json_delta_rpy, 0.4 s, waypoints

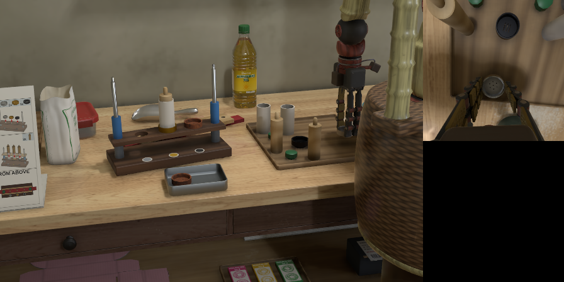R 466 -96 62, -1 0 -100, 99 -12 -1, 49. Camera -885 1020 742, 82 -42 -39, -46 -89 -3

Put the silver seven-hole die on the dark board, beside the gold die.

{"arm": {"position": {"x": 26.4, "y": 112.5, "z": 87.6}, "rotation": {"roll": 0.1, "pitch": 0.1, "yaw": 0.0}, "grip": 0.30}}
